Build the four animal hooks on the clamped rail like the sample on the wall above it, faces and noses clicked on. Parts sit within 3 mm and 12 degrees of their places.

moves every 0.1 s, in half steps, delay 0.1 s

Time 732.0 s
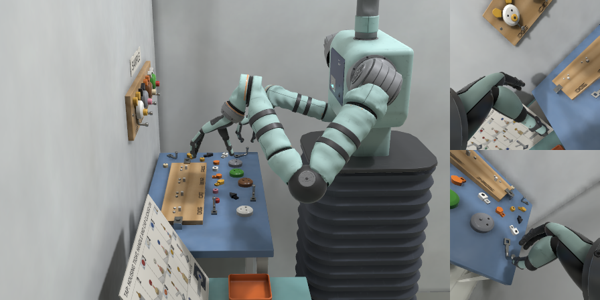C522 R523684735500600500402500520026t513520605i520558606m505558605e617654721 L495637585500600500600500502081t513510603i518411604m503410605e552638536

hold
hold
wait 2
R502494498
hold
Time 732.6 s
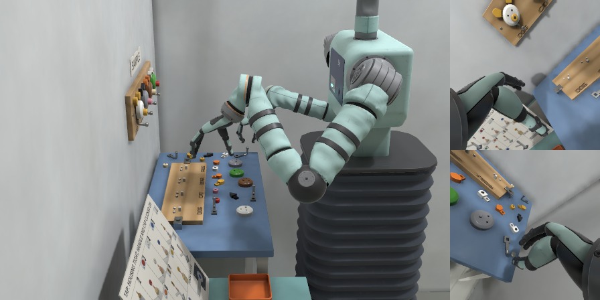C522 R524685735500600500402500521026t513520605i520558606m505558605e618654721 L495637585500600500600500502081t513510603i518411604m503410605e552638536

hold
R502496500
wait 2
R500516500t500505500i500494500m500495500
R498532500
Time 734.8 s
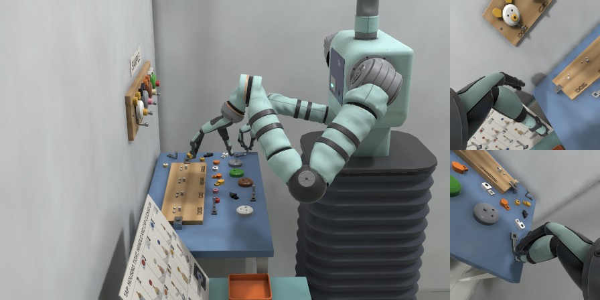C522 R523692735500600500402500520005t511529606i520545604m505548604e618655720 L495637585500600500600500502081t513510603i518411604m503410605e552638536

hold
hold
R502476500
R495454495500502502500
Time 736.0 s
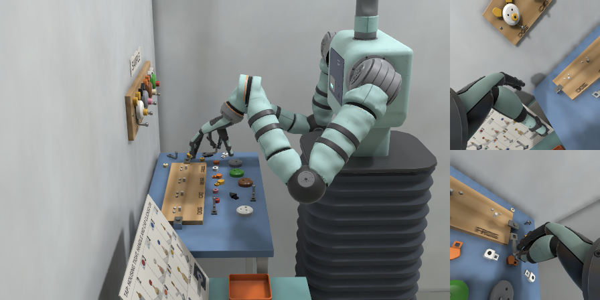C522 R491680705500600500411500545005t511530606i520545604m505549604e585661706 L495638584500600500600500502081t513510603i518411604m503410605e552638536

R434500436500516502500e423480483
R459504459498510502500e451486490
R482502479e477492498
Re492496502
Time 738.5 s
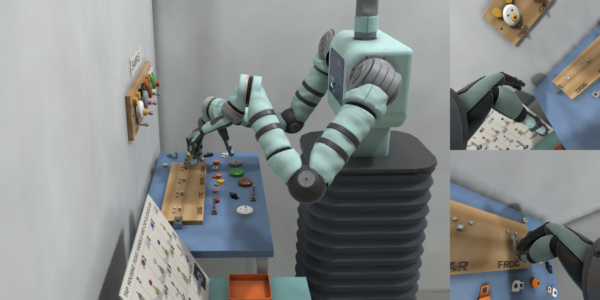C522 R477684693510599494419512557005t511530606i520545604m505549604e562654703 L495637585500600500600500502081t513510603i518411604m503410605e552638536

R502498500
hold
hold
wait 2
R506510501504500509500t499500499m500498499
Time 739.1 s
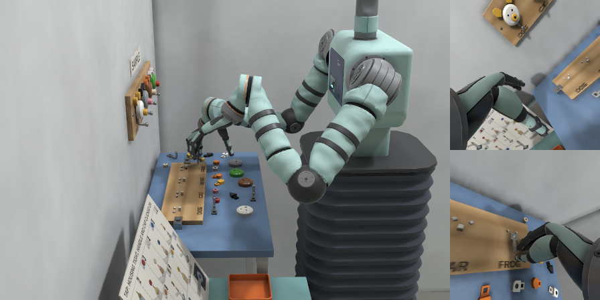C522 R477685693510599493419512557005t511530606i520545604m505549604e562654703 L495638585500600500600500502081t513510603i518411604m503410605e552638536

R510520498506500519500t500501500i500499500m500499500
R508512498503500516500t500499500i500501500m500501500
R504502499t500499500i500503500m500502500
Rt500498500i500503500m500503500
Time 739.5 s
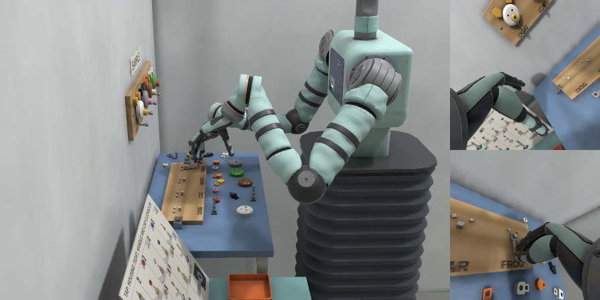C522 R478688693501600496418503558007t511528606i520546604m505550605e566656705 L495637585500600500600500502081t513510603i518411604m503410605e552638536

Rt500497500i500504500m500503500
R502498500t501491499i500509501m500509501
Rt501494499m500507501
Rt501497499m500504501
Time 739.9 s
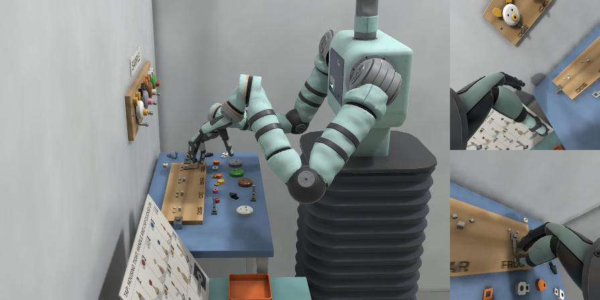C522 R478688693501600496418503558019t512523606i520552605m505556605e566656705 L495638585500600501600500502081t513510603i518411604m503410605e552638536

Rm500499500
hold
Rt500501500
R505488505t500496500i500505500m500504500
R511470514t500494500i500507500m500506500
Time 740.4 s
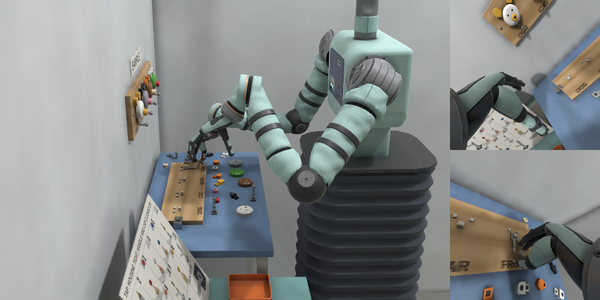C522 R478687693501600496418503557024t512521605i520557605m505557605e567656706 L495638585500600500600500502081t513510603i518411604m503410605e552638536

R524464540502498502500e520500529
R546468576502494502500e544500558
R564478605502492500500e566496576
R570490616502490500500
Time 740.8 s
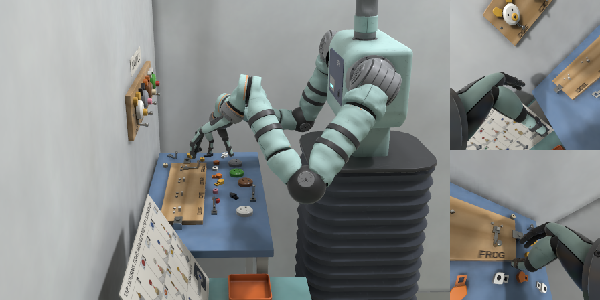C522 R485682705500600497416502555034t512516605i520563605m505562605e572656712 L495638584500600501600499502081t513510603i518411604m503410605e552638536

R570504616504490501500
R567522611504492501500
R552534583502494500500
R527540543
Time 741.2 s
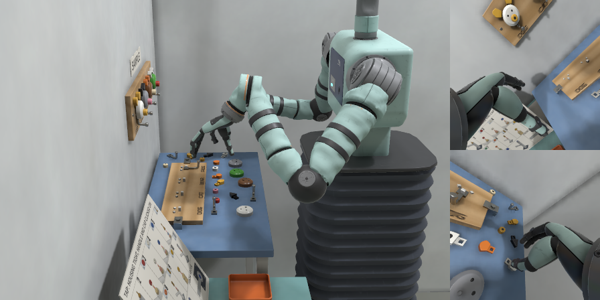C522 R499685730500600500413500549034t512516605i520563605m505563605e591652730 L495637585500600500600500502081t513510603i518411604m503410605e552638536

R509532514
R502514502
hold
hold
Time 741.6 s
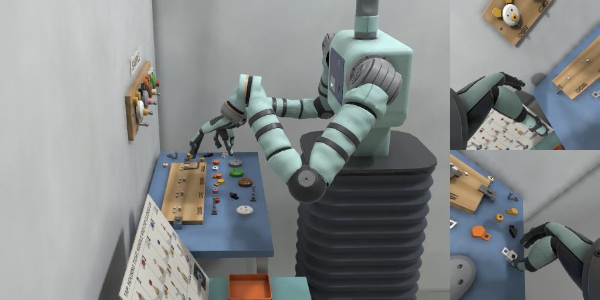C522 R501690733500600500413500549034t512516605i520563605m505563605e595651732 L495638585501600500600499502081t513510603i518411604m503410605e552638536

R504496499
R504506499t500507500i500494500m500494500
R502524500500502502500i500489500m500489500
R502532498t500507500i500490500m500492500
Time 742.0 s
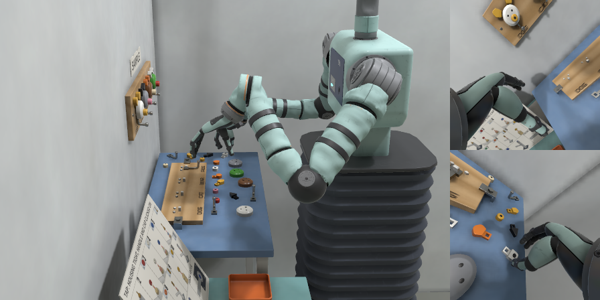C522 R501692733500600499413500549028t512519605i520560605m505559606e596651732 L495637585500600500600500502081t513510603i518411604m503410605e552638536

R502526498t500506500m500494500
R502514500t500503500i500499500m500499500
R502506500t501505498i500497499m500497499
R502502500t501509497i500495498m500496498
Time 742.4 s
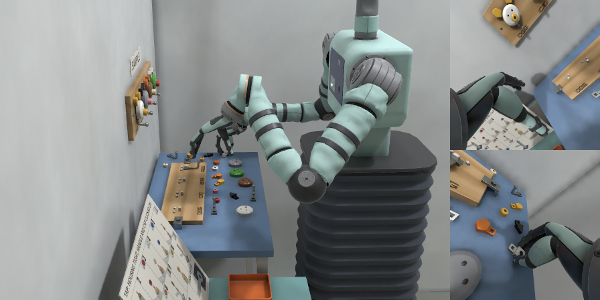C522 R501697733499600500413500549018t512523605i520553606m505553606e596652731 L495637585500600500600500502081t513510603i518411604m503410605e552638536

Rt501510497m500495498
Rt501512497i499494498m500494498
Rt501513497i499493499m500494498
Rt501514496i499493498
Rt500504500m500493498
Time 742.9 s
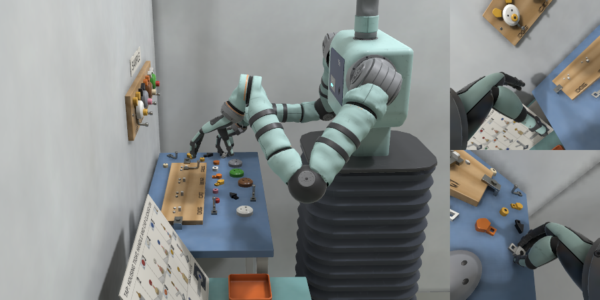C522 R501697733499600500413500549016t512524605i520552605m505552605e596652731 L495637585500600500600500502081t513510603i518411604m503410605e552638536

Rt500506500
Rt500507499
R502500500t501511498
Rt502515497
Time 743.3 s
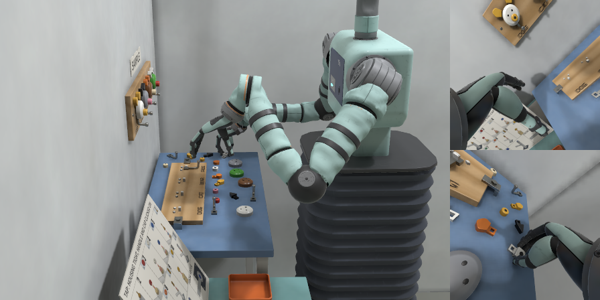C522 R501697733499600500413500549016t512522606i520550605m505550605e596652731 L495637585500600500600500502081t513510603i518411604m503410605e552638536

Rt502516496
hold
hold
hold
hold
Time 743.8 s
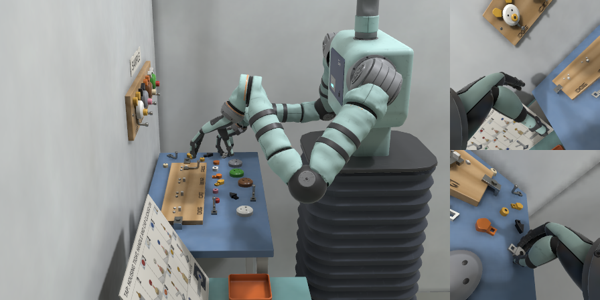C522 R501697733499600500413500549015t512523605i520550605m506551605e596652731 L495638585500600500600500502081t513510603i518411604m503410605e552638536

R500482500
R497462496500496500500t500506498
R478446480500478500500t501509497e477482527
R456442462500456500500t501510497
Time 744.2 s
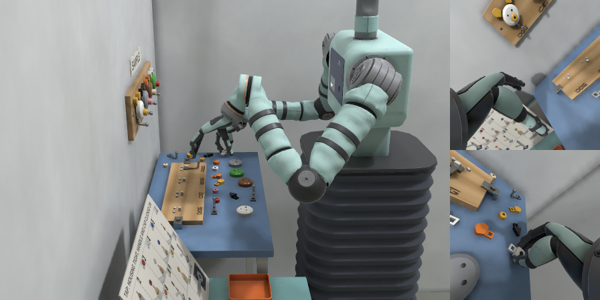C522 R500693732500600500411500546016t512522605i520550605m506551605e596652731 L495638585500600500600500502081t513510603i518411604m503410605e552638536

R438460447500438500500t502514496
R427480439500428500500t502515496
R422490438500426500500
R422494438500424500500
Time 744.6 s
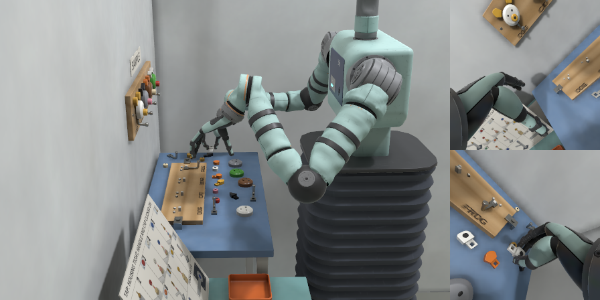C522 R486686721500600500400500501016t512523605i520550605m506551605e583645739 L495637585500600500600500502081t513510603i518411604m503410605e552638536

R424494436498424500500
R424494438498426500500e398474468
R425496440498428502500e395478446
R431500442498434502500
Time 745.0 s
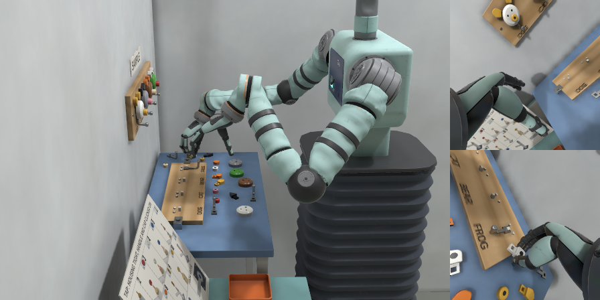C522 R469686707501600500415501447015t512523605i520550605m506551605e561637737 L495638585500600500600500502081t513510603i518411604m503410605e552638536

R450504457500452502500
R472508473500470502500
R489504488500486502500
hold
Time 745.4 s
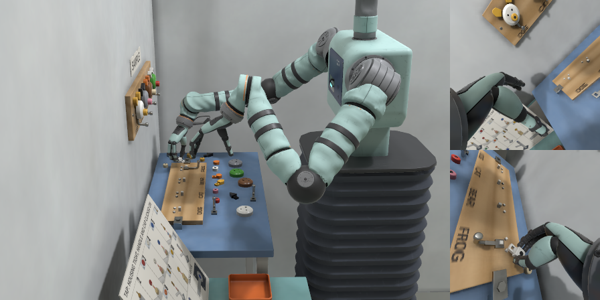C522 R459688699500600500436500423016t512523605i520550605m506551605e544633724 L495638585500600500600500502081t513510603i518411604m503410605e552638536

hold
hold
R502510500
R502520500
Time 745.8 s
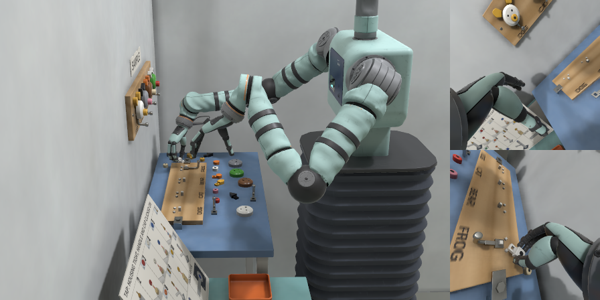C522 R459689699499600500437500423016t512523605i520550605m506551605e543633724 L495637585500600500600500502081t513510603i518411604m503410605e552638536

R502518500
R502512500500500500500
R502506500
R502504500
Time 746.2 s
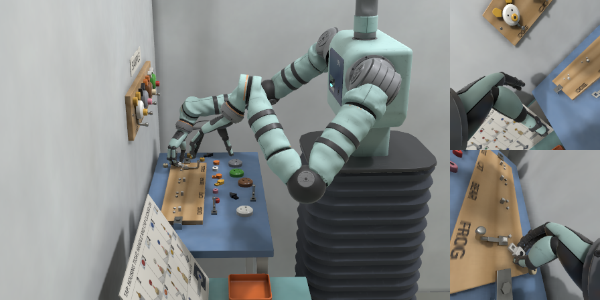C522 R459693699500600500437500423016t512523605i520550605m506551605e543633721 L495638585500600500600500502081t513510603i518411604m503410605e552638536

hold
hold
hold
Rt500502500i499497499m500497499
R502498500500498500500t499500500i500499500m500499500
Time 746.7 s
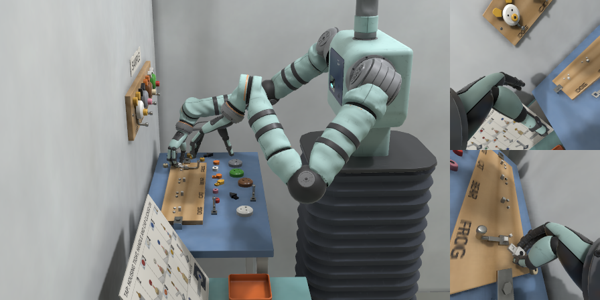C522 R459693699500600500437500423016t513523605i520550605m506551605e542633721 L495638585500600500600500502081t513510603i518411604m503410605e552638536

Rt500499500i500501500m500501500
R502498502500502500500t500499500i500502500m500502500
R504496501t500499500i500503500m500503500
R504492501t500498500i500503500m500503500
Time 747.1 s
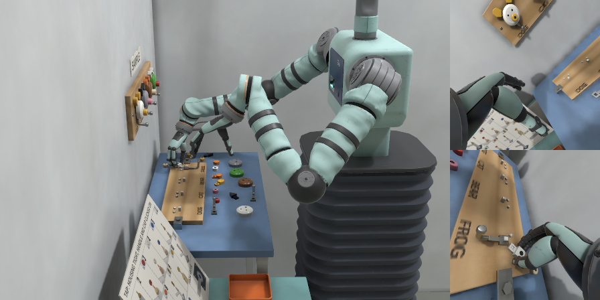C522 R459694699500600500436500423020t513520605i520552605m506552605e542633721 L495638585500600500600500502081t513510603i518411604m503410605e552638536

R504476507500502500500t500493499i500509500m500510500
R508460521500508500500t500495499i500509500
R519458562500524500500m500507500
R529466602500538500500
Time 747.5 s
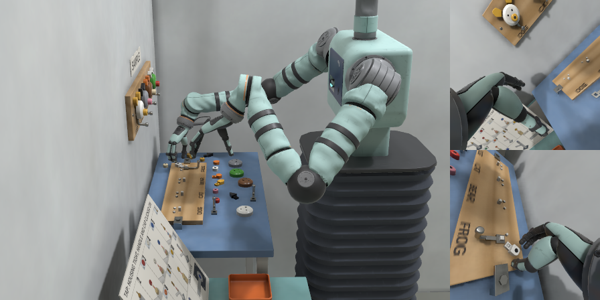C522 R460688703500600500432500426034t512515604i520561605m506561606e544633725 L495638585500600501600500502081t513510603i518411604m503410605e552638536

R535484622498544500500
R533504622498544500500
R524520587500532500500
R514526548502518500500
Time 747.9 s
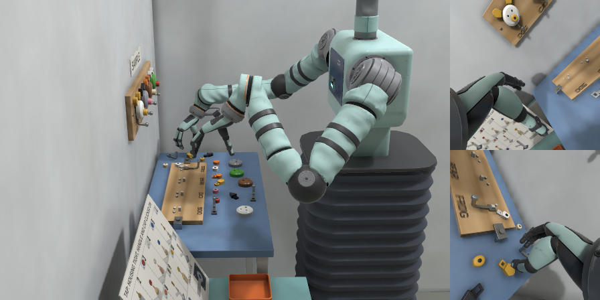C522 R466687728500600499413499451035t512515604i520563605m506563606e556632738 L495637585500600500600500502081t513510603i518411604m503410605e552638536

R506518519
hold
hold
hold
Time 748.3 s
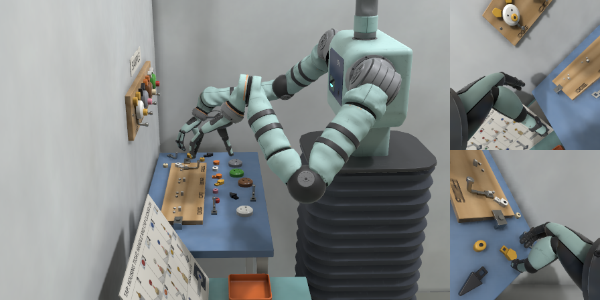C522 R467690733500600500410500456036t512515604i520563605m506563606e558633738 L495638585500600500600500502081t513510603i518411604m503410605e552638536

hold
hold
R502494498
R501494496
hold
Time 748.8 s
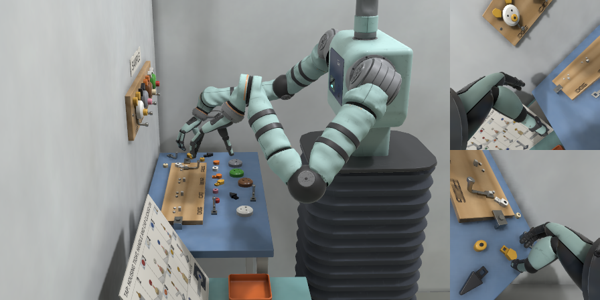C522 R467690733500600500410500455036t512515604i520563605m506563606e558633739 L495637585500600500600500502081t513510603i518411604m503410605e552638536

hold
hold
R504514497t500506500i500495500m500494499
R504532497t500511500i500490500m500488499
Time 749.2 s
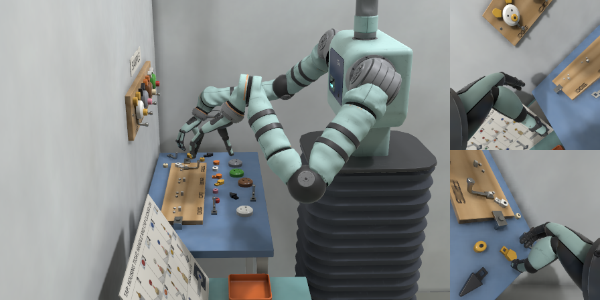C522 R467690732500600500410500455035t512515604i520562605m506563606e558633739 L495637585500600500600500502081t513510603i518411604m503410605e552638536

R502530500t500507501i500494501m500494500
R500520498t501504500i499499500m499498500
R502510498t501500500i499498500m500499500
R502502500t500503500i500497500
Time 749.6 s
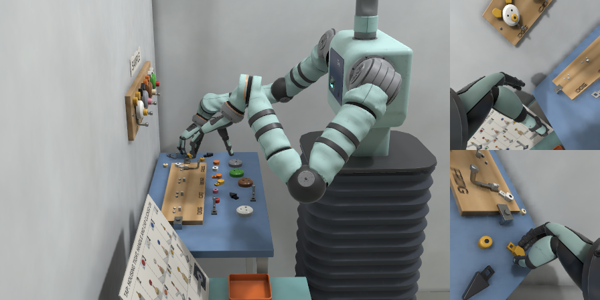C522 R467697732500600500411500455020t513523605i520556605m505555605e557635736 L495638585500600500600500502081t513510603i518411604m503410605e552638536

Rt500505498i500496499m500497499
R504498499t501511497i499495498m499495498
Rt501514496i499494498m499493498
hold
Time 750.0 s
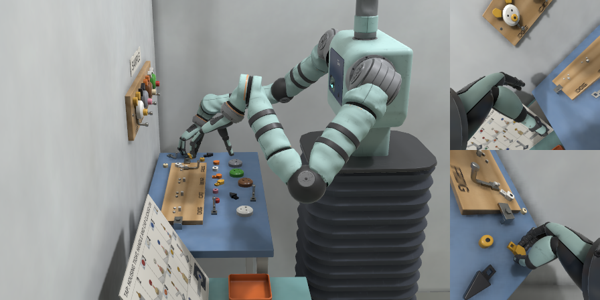C522 R467698732500600500410500455015t513526604i520553605m505554605e557635735 L495637585500600500600500502081t513510603i518411604m503410605e552638536

Rt499499501i499494499m500494498
hold
Ri499494498
Rt499503500
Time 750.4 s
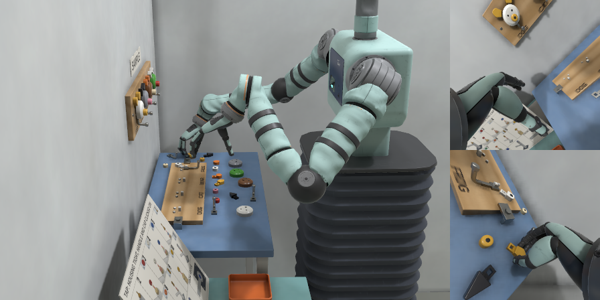C522 R467697732500600500410500455016t512522605i519550605m505551604e557635735 L495637585500600500600500502081t513510603i518411604m503410605e552638536

Rt500507499i500497499m500498499
Rt501511497
hold
hold
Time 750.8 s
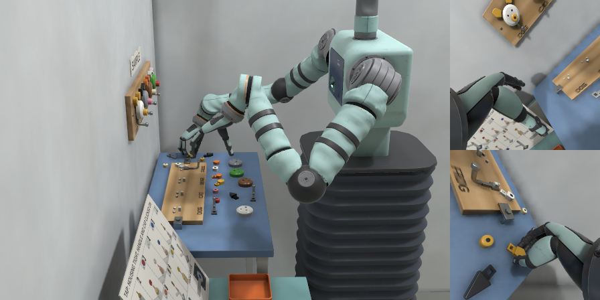C522 R467698732500600500410500455015t512523605i520550604m505551604e557635735 L495637585500600500600500502081t513510603i518411604m503410605e552638536

Rt500503499
Rt500505499
Rt501507499
Rt502510498
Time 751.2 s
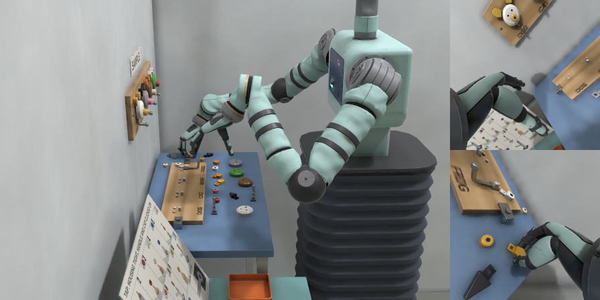C522 R467698732500600500410500455016t512522605i520550604m505551604e557635735 L495637585500600500600500502081t513510603i518411604m503410605e552638536

Rt502511498
R502492498t502512497
R502478498
R501460494
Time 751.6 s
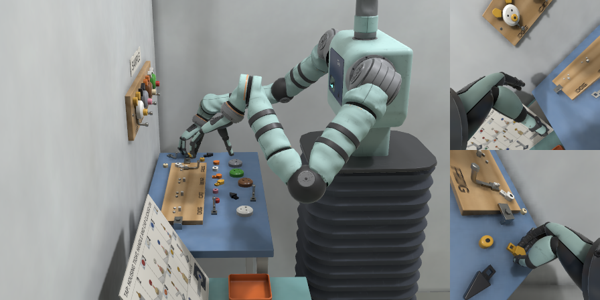C522 R467696732500600500410500455015t512524605i520551605m505552604e557635736 L495638585500600500600500502081t513510603i518411604m503410605e552638536

R499442464500498500500
R497438425498494500500
R495456395500490500500
R493478375500490500500
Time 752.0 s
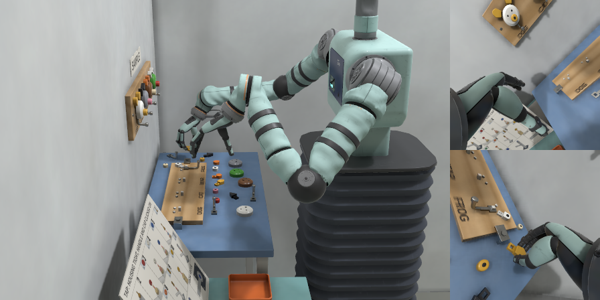C522 R466686721500600500412500453015t512524605i520551605m505552604e558634738 L495637585500600500600500502081t513510603i518411604m503410605e552638536

R492490369498490500500
R494496369498490500500
R493496367500488500500
R494496371500488500500
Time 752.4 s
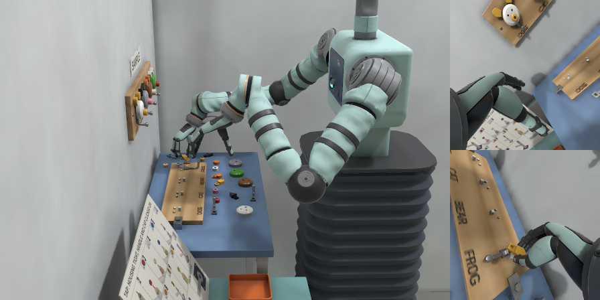C522 R465685693500600500416500446015t512524605i520551605m505552604e553637731 L495638585500600500600500502081t513510603i518411604m503410605e552638536

R494496371498490500500
R494496369498490500500
R492496371500490500500
R492496371500490500500
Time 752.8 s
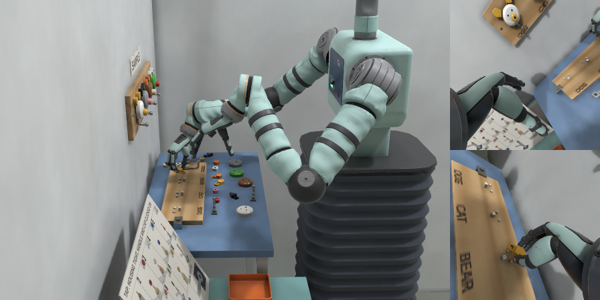C522 R463685664500600500420500440015t512524605i520551605m505552604e545639716 L495638585500600500600500502081t513510603i518411604m503410605e552638536

R494496371500490500500
R495496373500490502500
R495500374498490502500
R495504385498490500500
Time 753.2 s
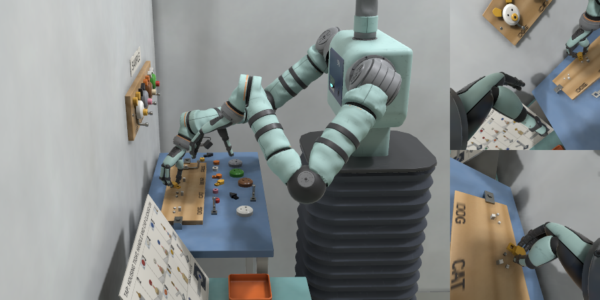C522 R461685635500600500425500434015t512524605i520551605m505552604e537637697 L495638584500600500600500502081t513510603i518411604m503410605e552638536

R496510419500492502500
R499516455500496502500
R503510483
hold
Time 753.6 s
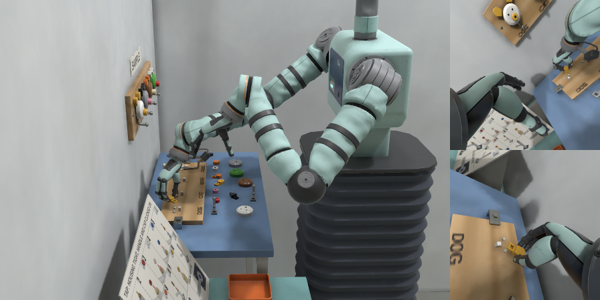C522 R460688619500600500429501430015t512524605i520551605m505552604e533632681 L495638584500600501600500502081t513510603i518411604m503410605e552638536

hold
hold
hold
hold
hold
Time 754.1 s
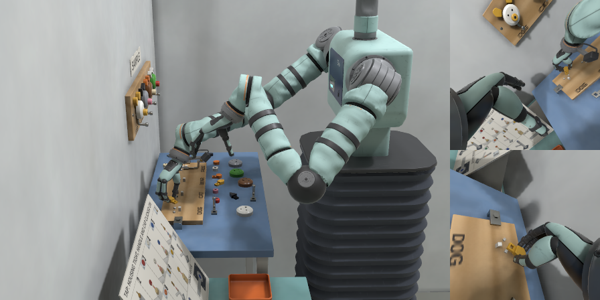C522 R460688620500600500428500430015t512524605i520551605m505552604e533632680 L495638584500600501600500502081t513510603i518411604m503410605e552638536

R501498504
hold
hold
hold
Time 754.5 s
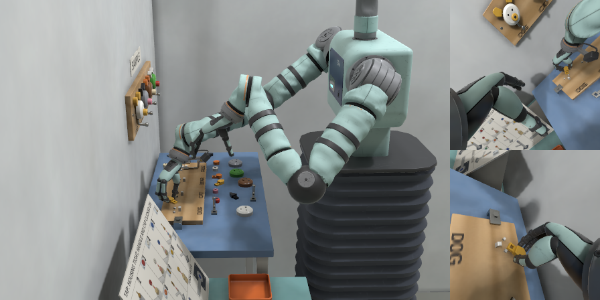C522 R460689620500600500428500430015t512524605i520551605m505552604e533632680 L495638584500600501600500502081t513510603i518411604m503410605e552638536

R503502504500498500500
R501508504500496500500
R500510502
R502510502500498500500
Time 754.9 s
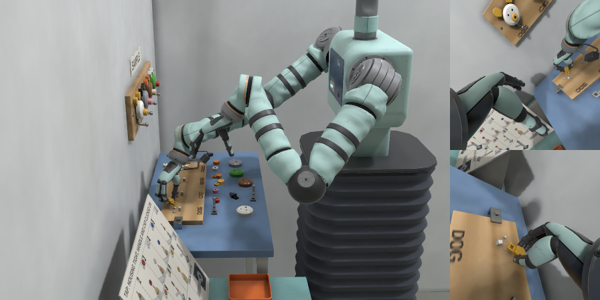C522 R459691620500600500430500429015t512524605i520551605m505552604e533631679 L495638584500600501600500502081t513510603i518411604m503410605e552638536

R504510501
R504508501
R502506502
R502502502
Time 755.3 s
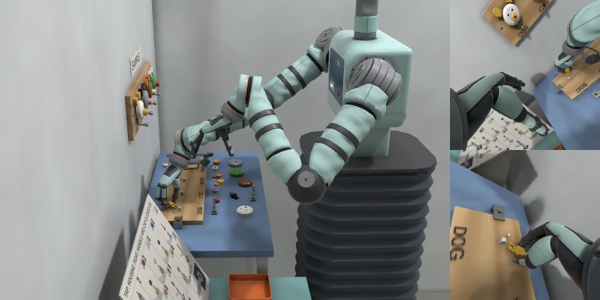C522 R460693620500600500430500429015t512524605i520551605m505552604e533631678 L495638584500600501600500502081t513510603i518411604m503410605e552638536

R503500504
hold
R502496502
hold
Rt500501500i499497499m500497499
Ri500499500m500499500
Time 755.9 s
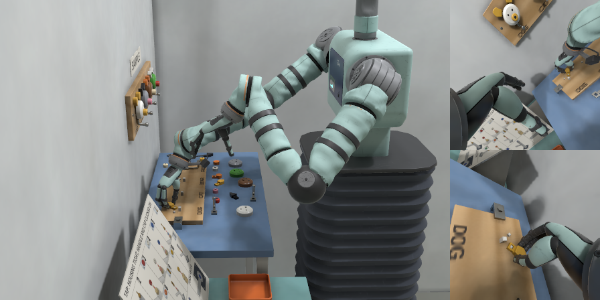C522 R460694620500600500430500429016t512523605i520551605m505552604e533631677 L495638584500600501600500502081t513510603i518411604m503410605e552638536

Rt500500499i500501500m500501500
Rt500500499i500502500m500502500
Rt500499500i500502500m500502500
Rt500498500i500503500m500503500
Rt500495500i500506500m500506500
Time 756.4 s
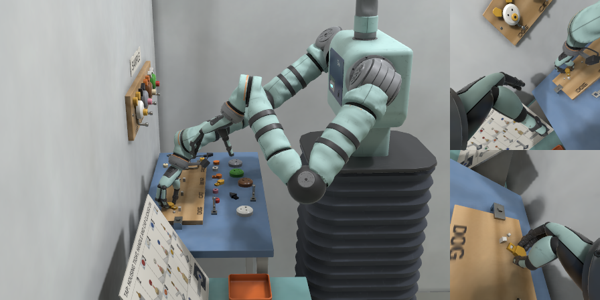C522 R460694620500600500430500429019t512522605i520553605m505554605e533631677 L495638584500600501600500502081t513510603i518411604m503410605e552638536

Ri500506500
Ri500505500
Rm500502501
Rt501500500
hold
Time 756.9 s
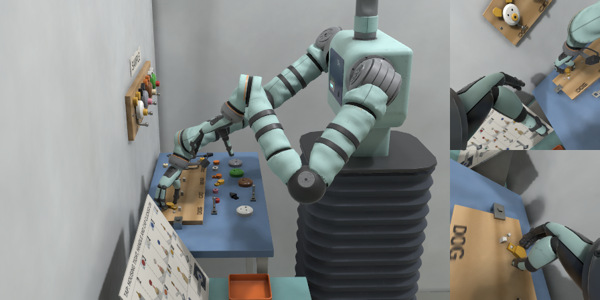C522 R460694620500600500430500429030t513518604i520560605m505561605e533631677 L495638584500600501600500502081t513510603i518411604m503410605e552638536

hold
hold
hold
R502494502
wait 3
R511478504t500502500m500499500
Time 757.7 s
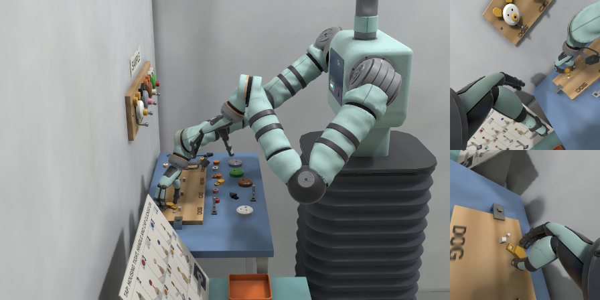C522 R460693620500600500430500429030t513518604i520560605m505561605e533631677 L495638584500600501600500502081t513510603i518411604m503410605e552638536

R524460507498496500500t500506499i500499500m500497499
R562458516498490500500t500502500m500498500
R603464526500486500500t500503499m500498499e547554592
R627478532500482500500t500507499i500497500m500496499
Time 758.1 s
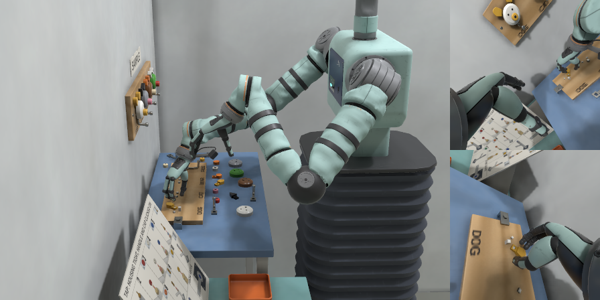C522 R469686622499600500433499425026t513521604i520560605m505558605e537637687 L495638584501600501600499502081t513510603i518411604m503410605e552638536

R628492529500480498500t500499500i500501500m500499500
R600500523499484496500t500497501i500500501m500501501
R566500513501490496500
R534500505502494498500i500499500
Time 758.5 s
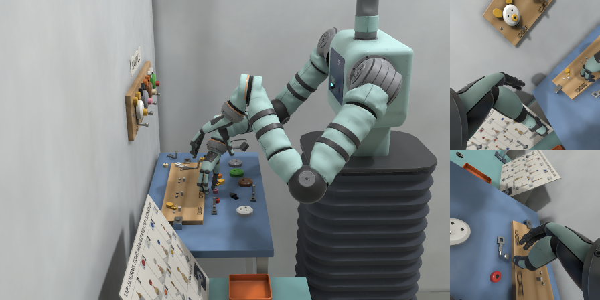C522 R492684628499600500443499418025t513522604i520559606m505557605e549646704 L495637585500600500600500502081t513510603i518411604m503410605e552638536

Rm500501500
hold
hold
R500514502500496498500t500503500i500498500m500497500
